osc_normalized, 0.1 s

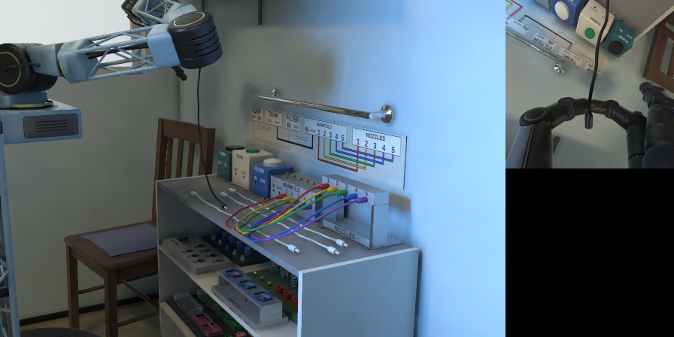R 643 84 430, 78 -1 -62, -25 91 -33, 0, tips 0 -12 159, 30 95 176, 0 9 160, -30 94 176. Camera -270 -1702 491, 52 83 -21, 85 -53 0

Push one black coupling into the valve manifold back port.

[0.029, 0.038, 0.124, 0.111, -0.081, -0.070, 1.00, 0.000, 0.000, 0.000, 0.000, 0.000, 0.000, 0.000, 0.000, 0.000, 0.000, 0.000, 0.000]
